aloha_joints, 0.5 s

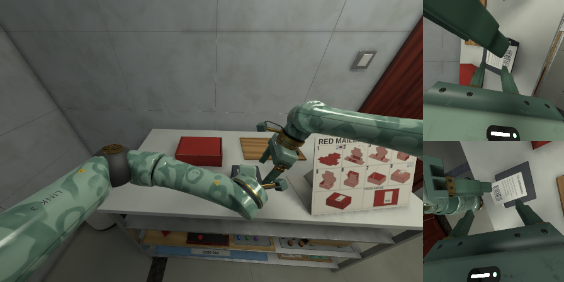R joints 104 48 -98 103 128 -84 -3, 489 -172 993, -1 31 -95, 98 -16 -6, 92. L joints 86 1 -99 105 58 -98 41, 475 -119 955, 70 -27 -66, -67 6 -74, 33. Torso joints 316. Base. Head 1 38. Camera 161 1 1365, 79 2 -61, 2 -100 0
[1.507, 0.024, -1.723, 1.828, 1.006, -1.713, 0.713, 0.30, 1.810, 0.833, -1.718, 1.794, 2.242, -1.470, -0.060, 0.83, 0.316, 0.000, 0.000, 0.000, 0.020, 0.655]

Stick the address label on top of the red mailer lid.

[1.425, -0.029, -1.771, 1.822, 0.854, -1.693, 0.794, 0.30, 1.810, 0.833, -1.718, 1.794, 2.241, -1.470, -0.060, 0.83, 0.316, 0.000, 0.000, 0.000, 0.021, 0.655]
